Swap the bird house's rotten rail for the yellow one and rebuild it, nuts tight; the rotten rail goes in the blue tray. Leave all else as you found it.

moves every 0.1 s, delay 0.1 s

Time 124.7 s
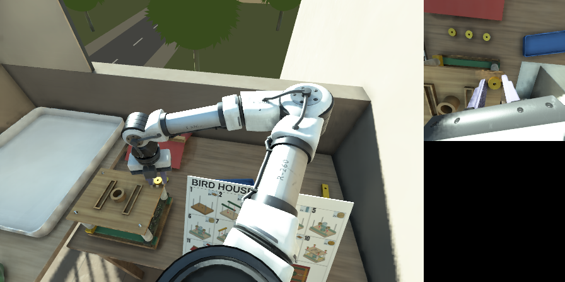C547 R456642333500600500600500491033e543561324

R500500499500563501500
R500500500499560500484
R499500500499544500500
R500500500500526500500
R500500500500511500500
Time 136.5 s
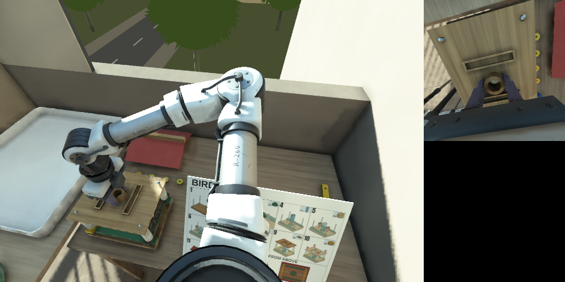C547 R428643321500600500519500598039e515559333

R501477501
R505469508
R511470517
R519480530
R526491540
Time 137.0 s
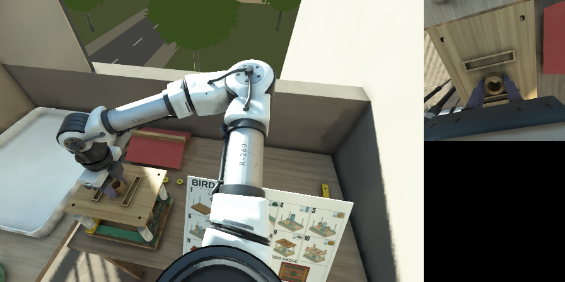C547 R431631325500600500519500598039e521553330

R530498546
R531499548
R531499549
R530499549
R530499548
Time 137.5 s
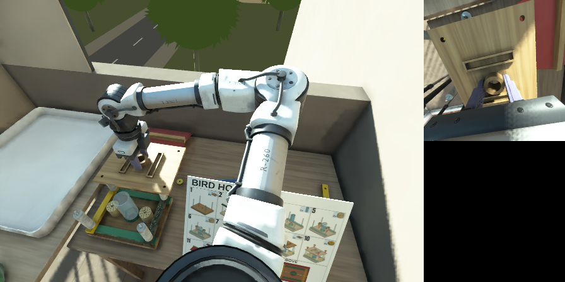C547 R447630349500600500519500598039e534556327

R531499548
R531499548
R531499547
R533500545500500500500
R536500543
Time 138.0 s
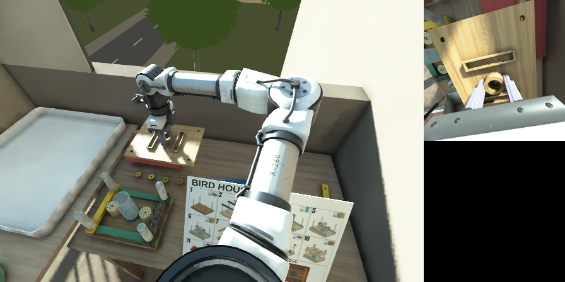C547 R462630374500600500519500598039e539560326

R542500537
R547500530
R552501521
R554503513
R554509507
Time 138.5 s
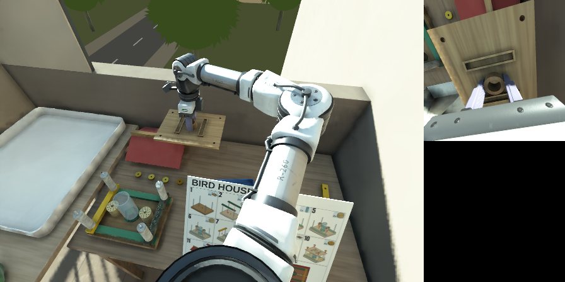C547 R486631389500600500519500598039e548563321

R550518503
R537532501
R523545501
R510553501
R503555501
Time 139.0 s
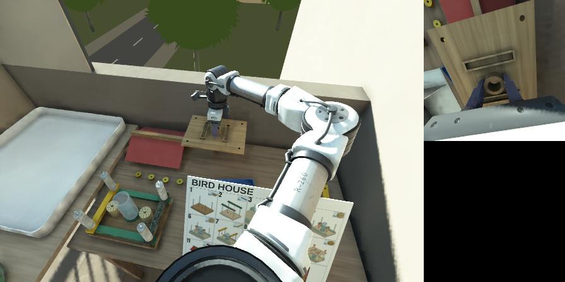C547 R505647391500600500519500598039e556572317

R500555500
R500554500
R500548500
R500539500500501500500
R500526500
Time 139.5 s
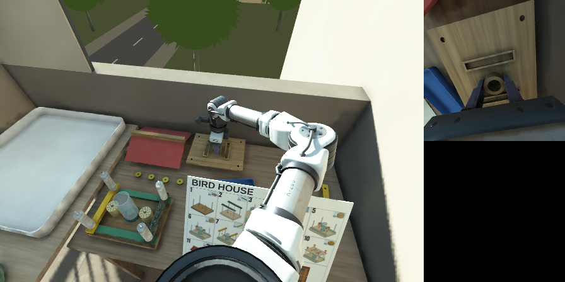C547 R505674391500600500519500598039e553586320

R500515500
R500506500
hold
hold
hold
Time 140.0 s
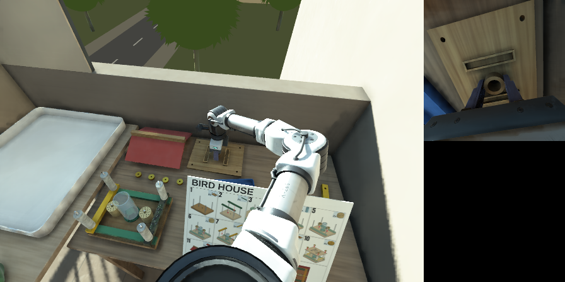C547 R505680391500600500519500598039e552589320

R500500500500500500519
hold
hold
hold
hold
hold
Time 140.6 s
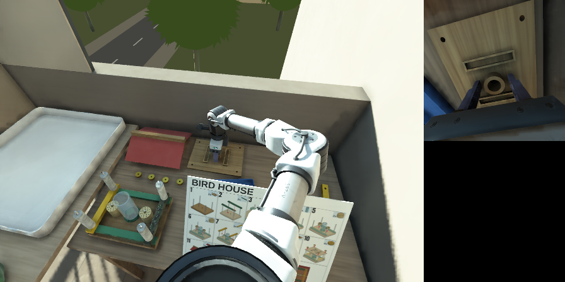C547 R505680391500600500519500598058e552589320

R500489499
R499477498499500500486
R497465494
R492462487500499500500
R485468474
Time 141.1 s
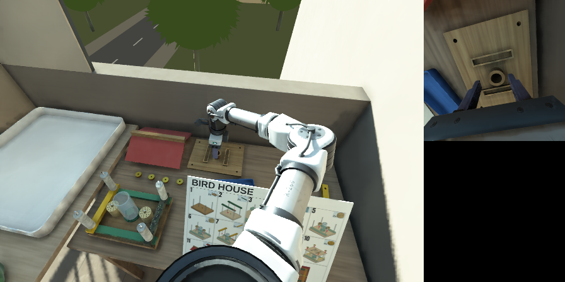C547 R504668388500600500519500598057e555581318

R478476463
R473482457
R473483455
R472484454
R473484454
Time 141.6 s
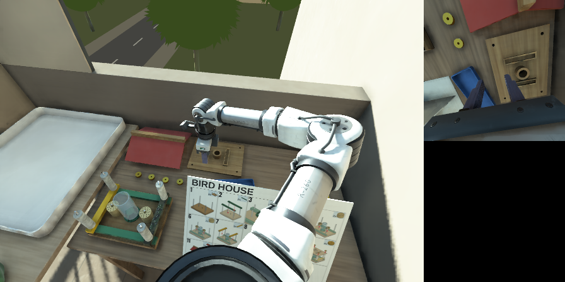C547 R491657367500600500519500598044e560572314

R472484454
R472484454
R472484455e497491501
R472484455
R472484454
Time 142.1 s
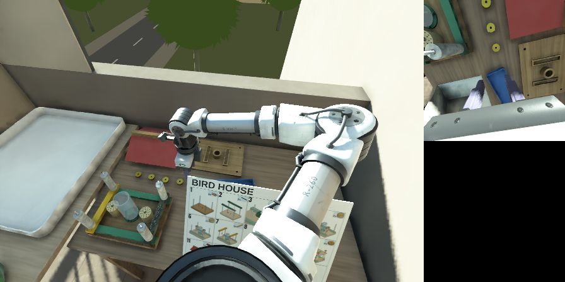C547 R477649344500600500519500598044e559566314

R472483454500500500500
R473484454
R473484455
R472484455
R472484455
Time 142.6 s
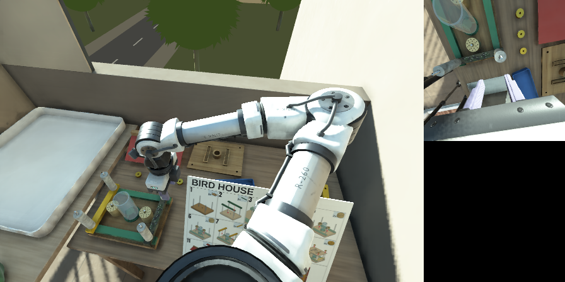C547 R463640320500600500519500598044e551559318

R473484455
R474486456
R478494464
R483504472
R490513484
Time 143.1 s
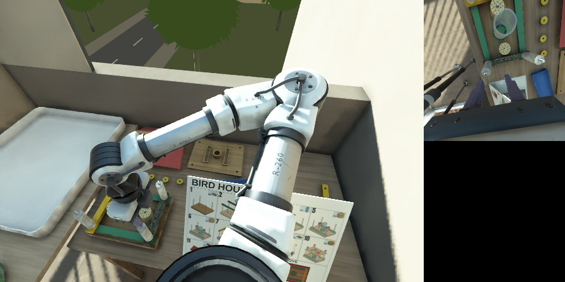C547 R451636301500600500519500598044e535555326

R495517492
R498512498
R500505500
hold
hold
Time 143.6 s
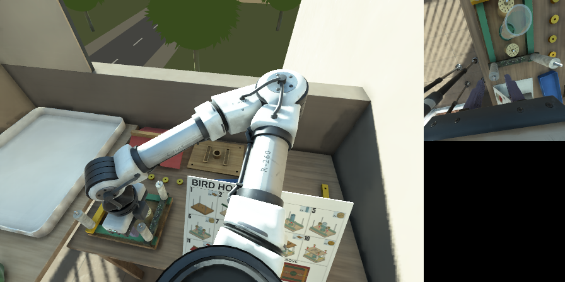C547 R450641299500600500519500598044e532557328

hold
R499509500
R499519500499500500500
R499526500
R500527500
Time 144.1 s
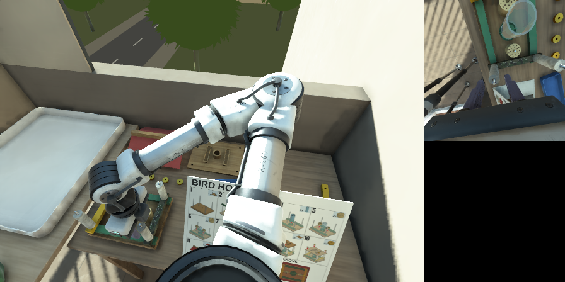C547 R450647299500600499519501598044e531561329

R500522500
R500516500
R500508500
hold
hold
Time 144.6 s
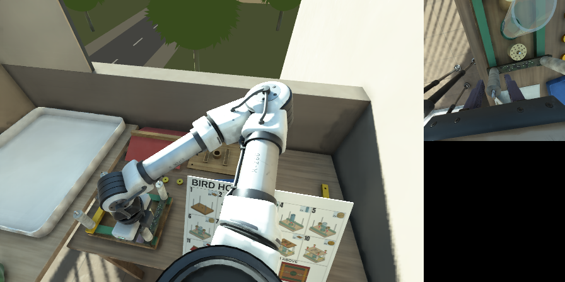C547 R450654299500600499519501598044e529565331

R500500500500500500473
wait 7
R500500500500500500492
hold
hold
R500488500
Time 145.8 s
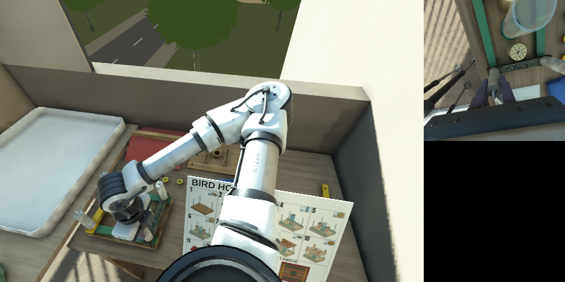C547 R450654299500600499519501598024e529565331

R500474500
R501459500
R501450499e513478490
R501445500e513476488
R500446501
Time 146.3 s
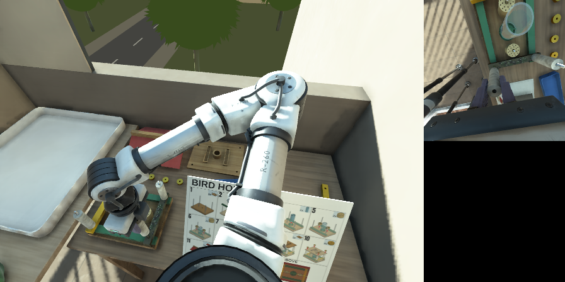C547 R450636299500600499519501598024e534555326

R496456506
R490469514
R482487527
R475501538
R470510544
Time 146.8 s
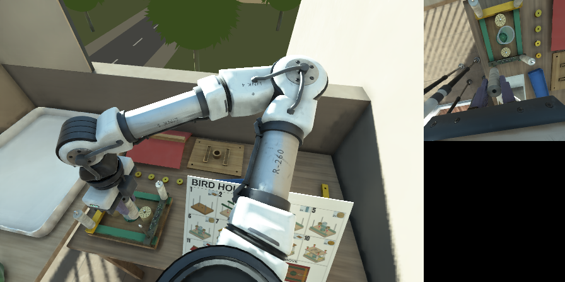C547 R445620307500600499519501598024e531550326

R468512546
R468512547
R468512547500500501500
R468512548
R468513548
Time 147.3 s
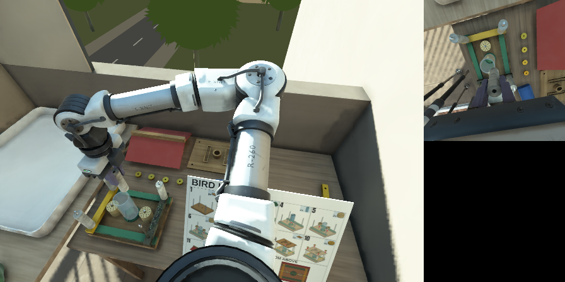C547 R429626330500600498519502598024e517557332

R468513548
R468514547
R469518546
R471524543
R475534537
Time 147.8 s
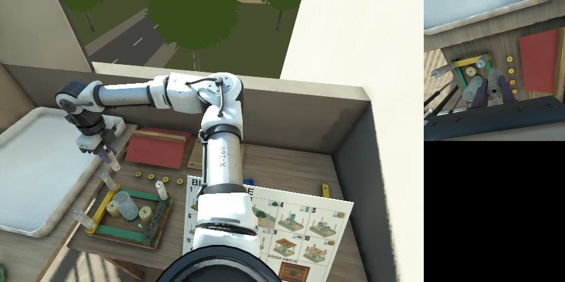C547 R413634354501600498519502598024e499566336

R480544529
R487552519
R493555510
R497550504
R499542501
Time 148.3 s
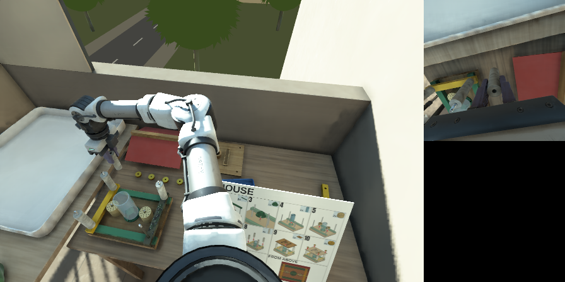C547 R406658365501600499519501598024e488580336

R500529500
R500518500
R500508500
hold
hold
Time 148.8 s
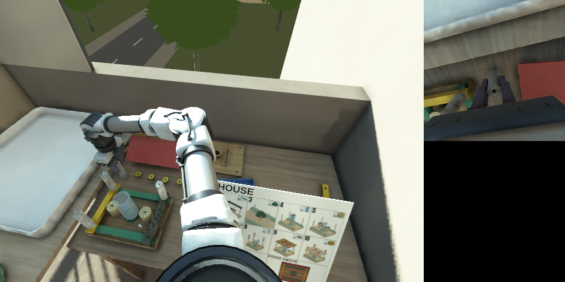C547 R406669365500600499518501598024e487585336

hold
R500500500500500500520
hold
hold
hold
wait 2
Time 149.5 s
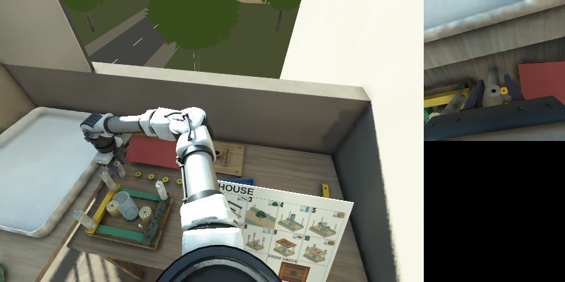C547 R406669365500600499518501598044e487585336

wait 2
R500489500
R500477500
R502464499
R507459497499500500500
R517463490
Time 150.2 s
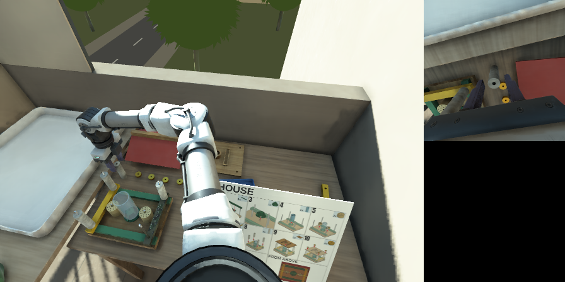C547 R406658365500600499519501598044e490578336

R528471482500500500500
R538480476
R543484474
R545487473
R545487472
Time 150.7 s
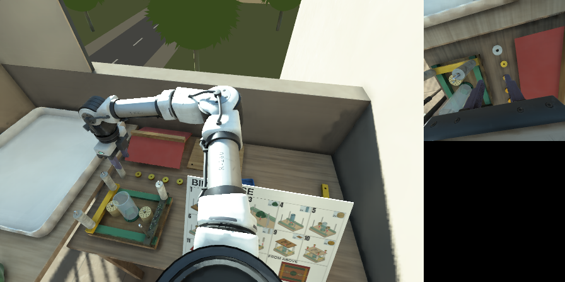C547 R423646355499600499519501598044e512568335

R545487472
R545487472e546489486
R544488472e544490484
R543488473e544489481
R537491477e537490482
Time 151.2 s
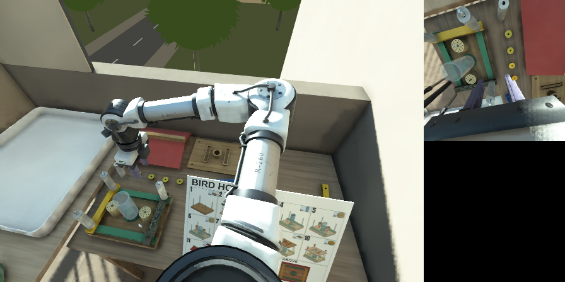C547 R445639340499600499519501598044e536562327

R530496481500500499500e528494485
R518505488
R509511495
R503510499
hold
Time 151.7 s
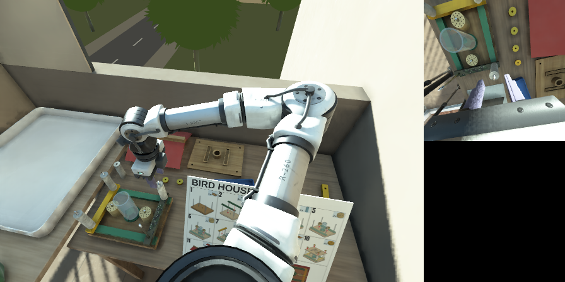C547 R456640333500600499519501598044e544561323

hold
hold
hold
R500509500
R499519500
R499527499500500501500
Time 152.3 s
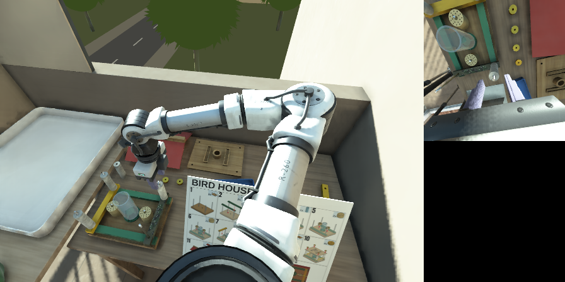C547 R456643333500600499519501598044e544563324

R499528500
R500523499
R500516500
R500509500
hold
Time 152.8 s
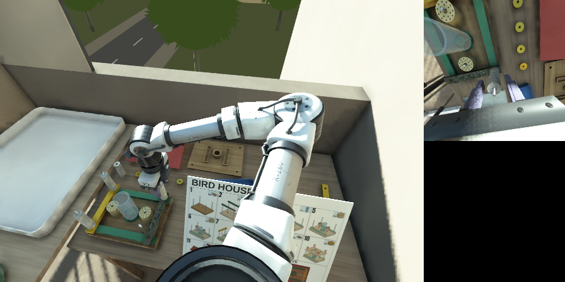C547 R456654333499600499519501598044e543569325

hold
R500500500501500500473
hold
hold
hold
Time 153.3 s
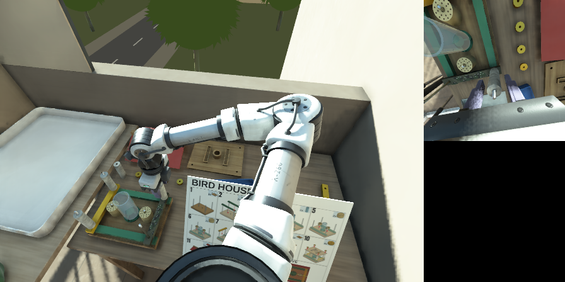C547 R456655333499600500519500598044e543569325

hold
hold
hold
R500499500500500500492
hold
R500500500
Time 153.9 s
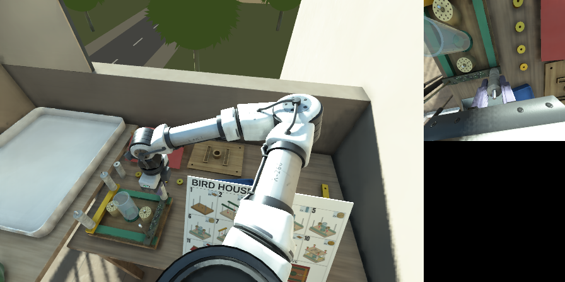C547 R456654333499600500519500598024e543569325

hold
R500498500
R500488500
R500476500
R500461500
R501451499
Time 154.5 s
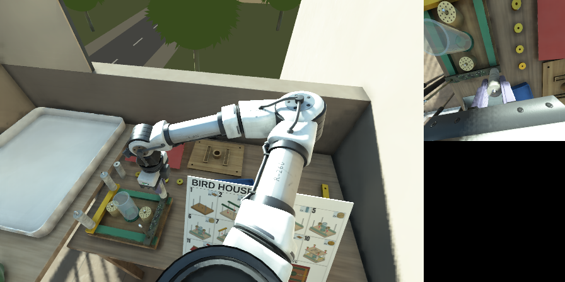C547 R456648333499600500519500598024e544564324

R501447499
R501449499
R503459501
R508474504
R515497509
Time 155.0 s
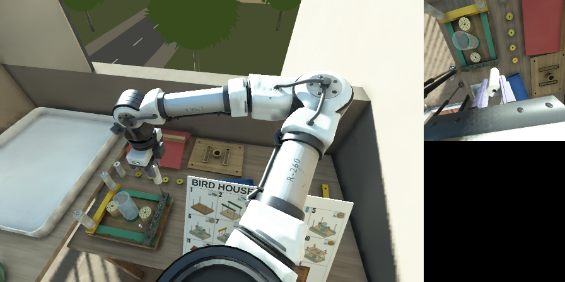C547 R457624333499600500519500598024e547553319

R521518512
R525534514
R527543515
R525548514
R521551512
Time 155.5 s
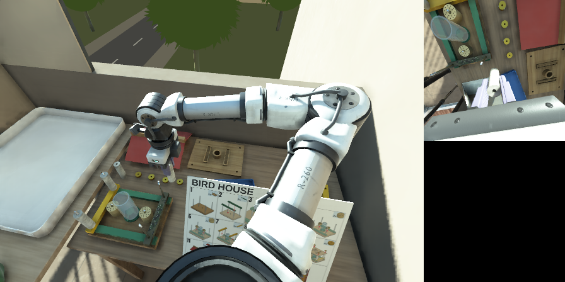C547 R469637340499600499519501598024e555562316

R515553509
R510553507
R506548504
R503539501
R501527500
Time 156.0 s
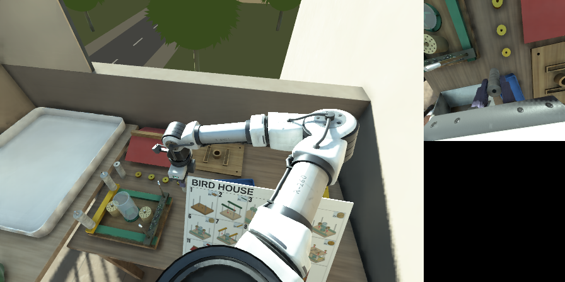C547 R475663343499600499519501598024e556575317

R499516500
R500507500
hold
R500500500
hold
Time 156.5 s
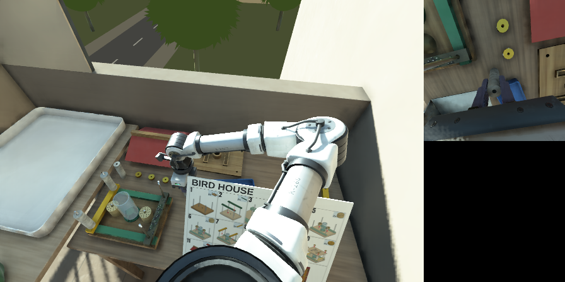C547 R475669343499600500519500598023e556577318

hold
hold
R500500500500500500521
hold
hold
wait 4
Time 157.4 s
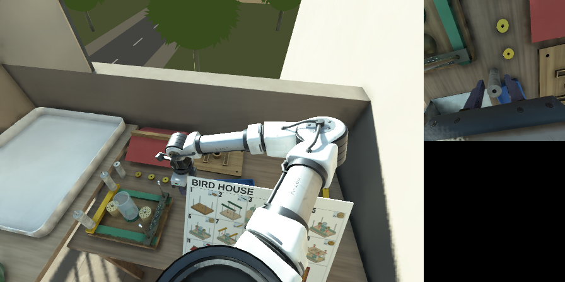C547 R475669343499600500519501598044e556577318

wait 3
R500488500
R500475500499501499500e504488497
R500459499
R499451498500502500496
R496446496500510500500
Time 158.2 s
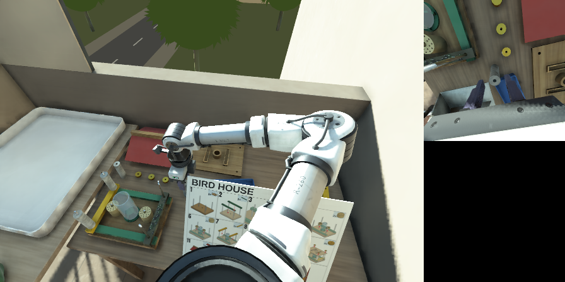C547 R474654343500600499520501598044e557569316

R492449491500519500500
R485460486500531500500
R481473482499541500500
R478486480499547500500
R478495479499549500500
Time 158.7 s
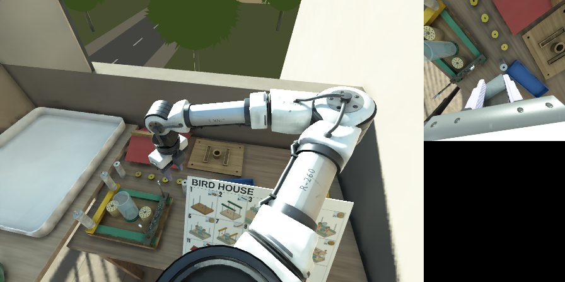C547 R467636336500600499570501571040e553557316

R477501478500550500500
R477505479500550500500
R479515481500546500500
R482527484499540500500
R487540488499528500500e482519516
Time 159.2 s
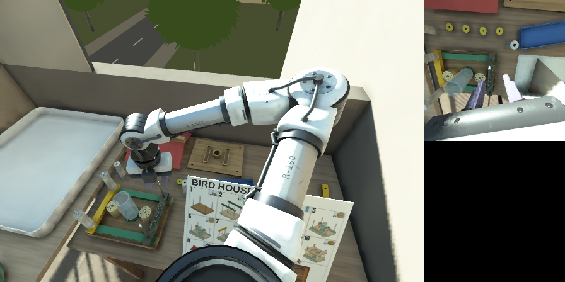C547 R456642326500600499600500497040e542554322

R492545493500517500500
R497539497500508501500
R499527499500503501500
R500514500
R500505500
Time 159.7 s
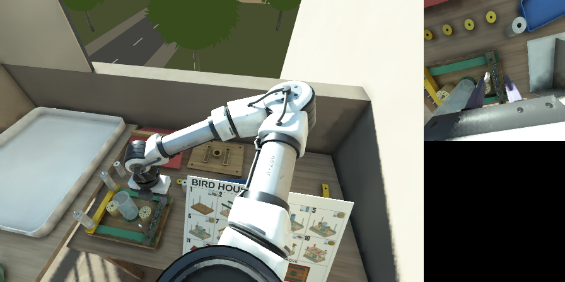C547 R454658324500600499598500481040e538563327

hold
hold
hold
R500509500
R500518500501500499500
R500524500
